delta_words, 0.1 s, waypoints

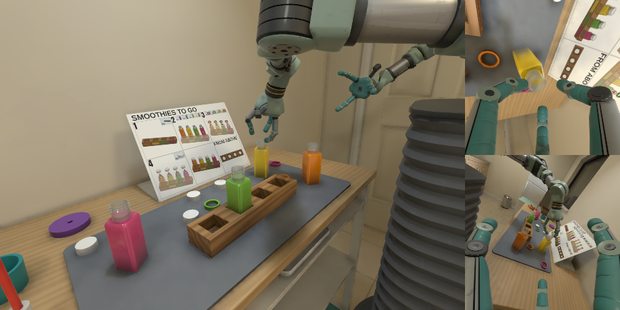R 457 57 893, -77 8 -63, -64 -1 77, 142, tips 0 -82 147, 71 41 147, -71 41 147. L 95 174 760, -21 90 39, -98 -22 -1, 51, tips 0 33 146, 29 -17 147, -29 -17 146. Base. Camera 346, -2 31 95, 100 5 0

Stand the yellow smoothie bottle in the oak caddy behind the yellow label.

R left 1 tipaway 0 L down 10 tipaway 0 open 1t500500500i500500500m500500500 B501499500
